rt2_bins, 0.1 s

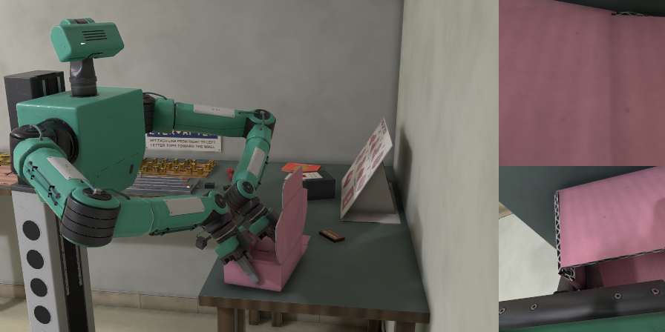R 614 -127 38, 59 1 -80, -2 100 -1, 10. L 631 92 18, 70 0 -71, -2 100 -1, 3. Base. Camera 1064 -1330 714, -34 89 -29, 93 36 -1

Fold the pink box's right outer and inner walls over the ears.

0 128 128 128 128 128 128 239 128 128 132 128 128 128 195 128 128 128
